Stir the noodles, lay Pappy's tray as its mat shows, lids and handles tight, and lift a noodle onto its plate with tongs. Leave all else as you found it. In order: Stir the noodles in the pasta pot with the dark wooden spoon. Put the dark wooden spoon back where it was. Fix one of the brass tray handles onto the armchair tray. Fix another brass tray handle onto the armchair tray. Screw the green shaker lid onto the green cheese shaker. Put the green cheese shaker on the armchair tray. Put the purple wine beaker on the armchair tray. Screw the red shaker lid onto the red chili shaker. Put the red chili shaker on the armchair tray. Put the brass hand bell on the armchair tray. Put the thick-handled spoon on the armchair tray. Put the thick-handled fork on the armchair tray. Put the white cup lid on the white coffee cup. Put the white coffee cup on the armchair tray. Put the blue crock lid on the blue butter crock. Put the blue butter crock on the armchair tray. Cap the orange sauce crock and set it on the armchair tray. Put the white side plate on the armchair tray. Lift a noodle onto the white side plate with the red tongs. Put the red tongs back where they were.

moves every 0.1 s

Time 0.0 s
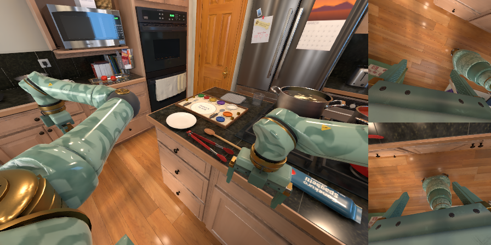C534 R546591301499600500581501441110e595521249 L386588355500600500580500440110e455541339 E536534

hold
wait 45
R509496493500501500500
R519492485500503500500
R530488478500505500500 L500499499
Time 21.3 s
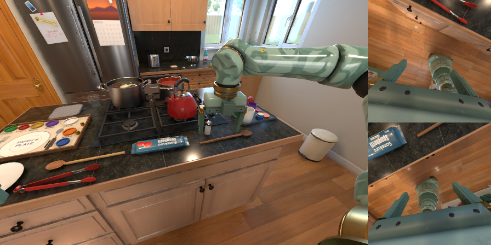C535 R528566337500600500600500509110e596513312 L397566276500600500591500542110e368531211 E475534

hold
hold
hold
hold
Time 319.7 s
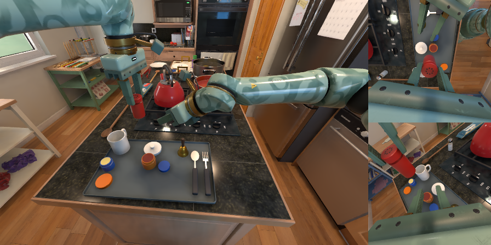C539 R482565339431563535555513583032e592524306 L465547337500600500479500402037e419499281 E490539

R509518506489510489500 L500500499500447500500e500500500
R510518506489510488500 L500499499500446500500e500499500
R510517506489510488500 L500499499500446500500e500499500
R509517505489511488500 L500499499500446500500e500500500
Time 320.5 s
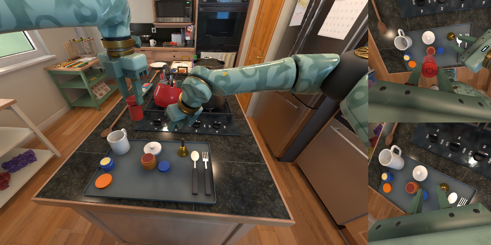C539 R490581344466591525581514557032e578518310 L463548335500600500592500461037e417497279 E490539

R509516504489510488500 L468508477500487500500
R509516504489510488500 L461510471499487500500
R510516504489510488500 L458511468499486500500
R510515504489510489500 L458511468499486500500
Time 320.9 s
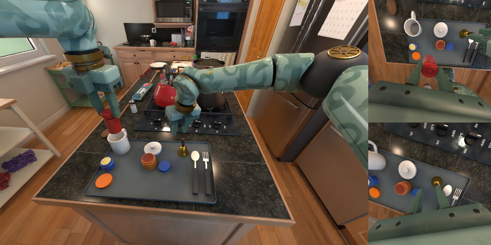C539 R494587345483597514589509545032e569518312 L449551325500600501597500477037e401496270 E490539

R509514503490509489500 L458511468499486500500
R508513503491509490500 L457511468499486500500
R506510502493507492500 L457512468499486500500
R505506501495504495500 L458511468500486500500
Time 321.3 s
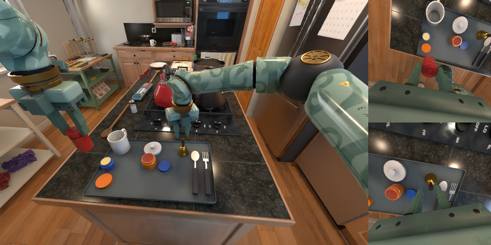C539 R497593347499600501595501533032e560520313 L429557311501600500600499500037e385499255 E490539

R503502500498502498500 L461510470499487500500
L464509472499488501500
L472507479499491501500
L481505486500494501500
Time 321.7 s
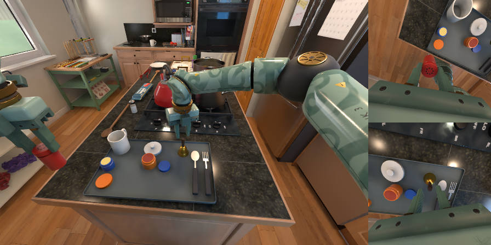C539 R497593347500600500595500531032e559520313 L415561301500600500599500516037e374504242 E490539

L491502494
L497500498
hold
hold
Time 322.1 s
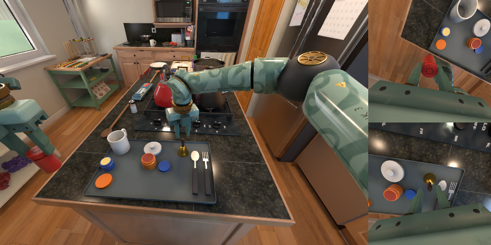C539 R497593347500600500595500531032e559520313 L413561300500600500599500517037e373505239 E490539

hold
R500500499
hold
R500506498
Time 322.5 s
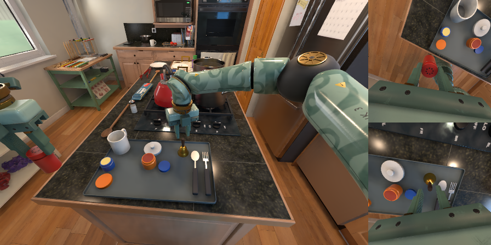C539 R497593347500600500595500531032e559520313 L413561300500600500599500517037e373505239 E490539

R500515497
R500521497
R500521498
R500518499
